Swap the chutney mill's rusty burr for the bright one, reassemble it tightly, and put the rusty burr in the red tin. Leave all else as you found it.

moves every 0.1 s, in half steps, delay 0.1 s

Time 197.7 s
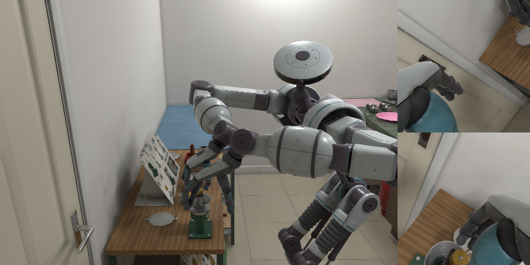C520 R497665563500600500400500506037t522530653i533585654m508588655e502596673 L507650497493596474596500472119t522513651i530370653m506370655e638598453

R493428531498488507500t499497500i500503500m501503500e508456552
R492448555494476512500t500494500i500506500m501507500e508468592
R486468574491468515500t500490500i500509500m500510500e510488624
R482478585489466516500t500491500i500509500m500508500e517500636
R480480586491466517500e523508644
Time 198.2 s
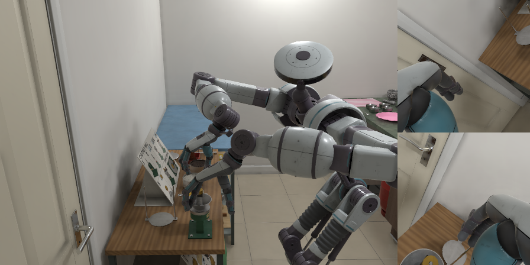C520 R495651574492600495401491489053t521522653i533594655m509596655e505588689 L507650497493596474596500472119t522513651i530370653m506370655e638599453

R483482586491466517500e532516650
R484480583491464517500e543518651
R485484585491466517500e552528652
R486482579491468515500e558528637
R487486571491472512500e560526623
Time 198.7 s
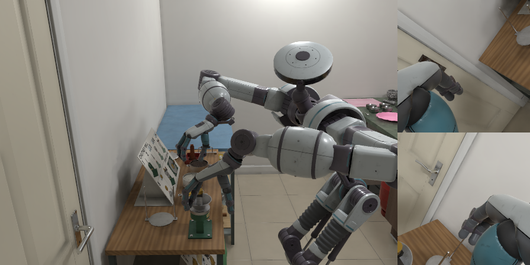C520 R490646597478596483413472460060t521518653i533598655m509598655e517593733 L507650497492596474596500472119t522513651i530370653m506370655e638599453

R488490553493478511500
R492492532495486506500
R497496512
hold
R497502500500500500500
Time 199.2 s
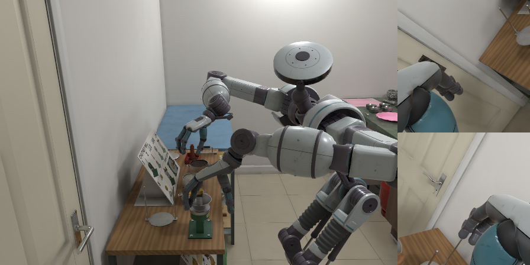C520 R489644604475594477419466451060t521518653i533598655m509598655e525596746 L507650497493596474596500472119t522513651i530370653m506370655e638599453

hold
hold
hold
hold
hold
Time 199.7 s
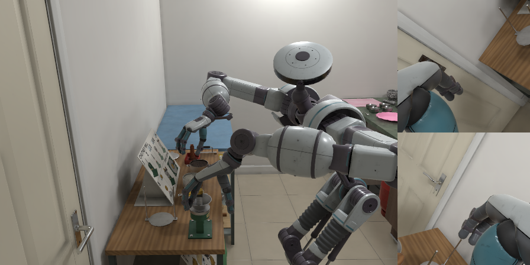C520 R488644605475594477419466451060t521518653i533598655m509598655e525597746 L507650497493596474596500472119t522513651i530370653m506370655e638599453

hold
hold
hold
hold
hold
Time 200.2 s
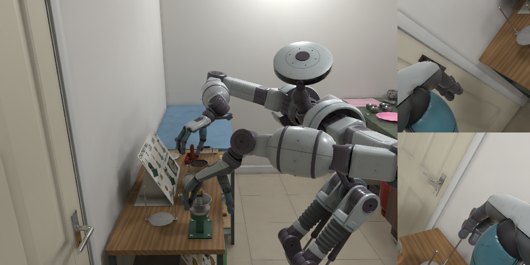C520 R488644605475594477419466451060t521518653i533598655m509598655e525597746 L507650497493596474596500472119t522513651i530370653m506370655e638599453

hold
hold
hold
hold
hold
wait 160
done
